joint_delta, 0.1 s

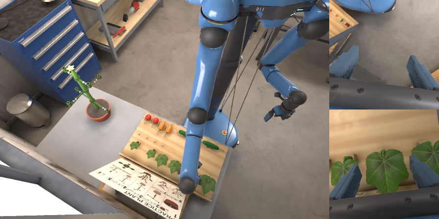R joints 17 36 48 7 -109 16, 527 -329 106, -37 23 -90, 53 85 0, 94. L joints 0 -24 136 0 -112 0, 275 216 165, 0 0 -100, 0 100 0, 94. Torso joints 765. Base. Camera 703 -471 1158, -49 3 -87, 10 100 -2

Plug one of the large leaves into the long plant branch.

R500501496500504499500 L500501499500500500500 B500500500
